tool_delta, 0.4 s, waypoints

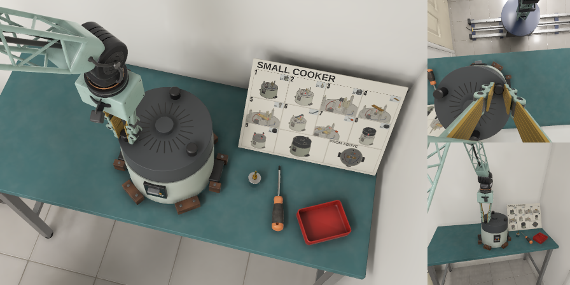R -220 1127 578, 0 100 0, -90 0 44, 28. Base. Camera 2141, 0 90 44, 100 0 0

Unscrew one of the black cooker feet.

R500500499500500449472 B500500500
